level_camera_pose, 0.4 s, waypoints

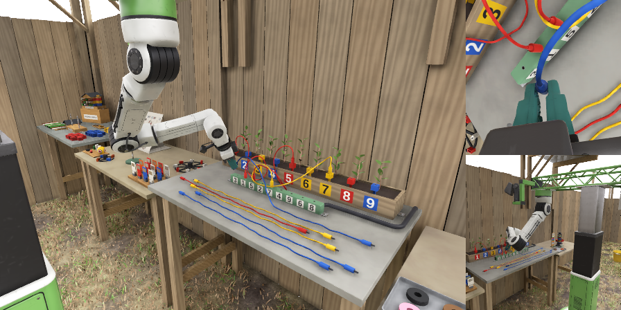R -3 409 1147, 30 82 48, 20 44 -88, 12. Base. Camera 538, 0 30 95, 100 2 0
R499602537530582548520544412012 B500500500

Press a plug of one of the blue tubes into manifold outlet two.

R510603531540580544554518418000
